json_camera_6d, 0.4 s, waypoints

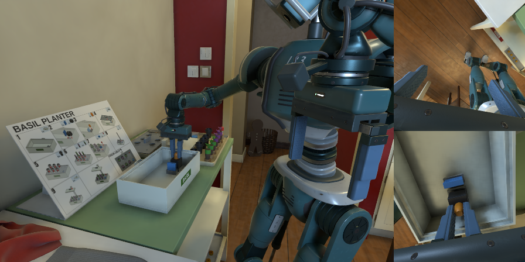R -81 92 942, -2 95 31, -94 -12 32, 16. L 181 53 347, 0 95 31, -25 -30 92, 110. Base. Camera 447, 0 -95 -30
{"right": {"position": [-0.081, 0.092, 0.942], "rotation": [-0.337, 0.285, -0.897, -0.941, -0.120, 0.315], "gripper": 0.016}, "left": {"position": [0.181, 0.053, 0.347], "rotation": [-0.968, 0.074, -0.238, -0.249, -0.300, 0.921], "gripper": 0.110}, "base": [0.000, 0.000, 0.000]}

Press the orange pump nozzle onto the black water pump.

{"right": {"position": [-0.081, 0.107, 0.947], "rotation": [-0.336, 0.284, -0.898, -0.942, -0.120, 0.315], "gripper": 0.000}, "left": {"position": [0.181, 0.053, 0.347], "rotation": [-0.968, 0.074, -0.238, -0.250, -0.300, 0.921], "gripper": 0.110}, "base": [0.000, 0.000, 0.000]}
